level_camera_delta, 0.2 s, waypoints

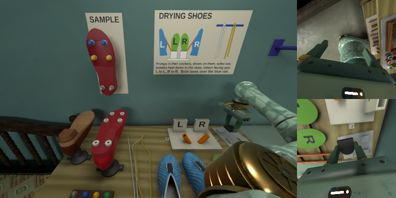R 448 397 492, 0 100 -1, -16 1 99, 45. L -254 545 -131, 0 100 0, 57 0 82, 110. Base. Head -55 25. Camera 1269, 0 42 91, 100 0 0

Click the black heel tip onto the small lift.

R446466511500504500490 L499500500 B500500500
